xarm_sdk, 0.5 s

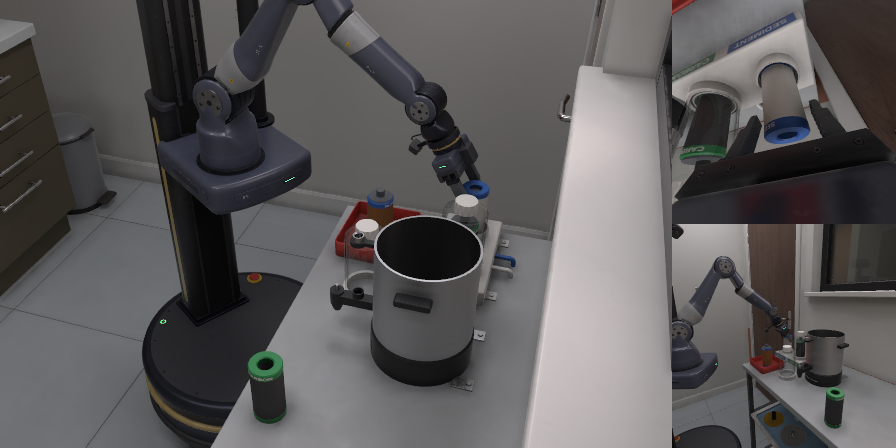R 587 275 126, 46 24 -86, -47 88 0, 72. Base. Camera 1400 -700 957, -65 49 -59, 61 79 -1
arm.set_servo_cartesian([586.6, 274.9, 125.7, -179.7, 31.1, -151.7])
arm.set_gripper_position(554)
base.move(0.0, 0.0, 0.0)

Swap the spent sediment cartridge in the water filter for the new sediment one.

arm.set_servo_cartesian([524.2, 213.7, 188.0, -179.7, 29.6, -154.9])
arm.set_gripper_position(291)
base.move(0.0, 0.1, 0.0)
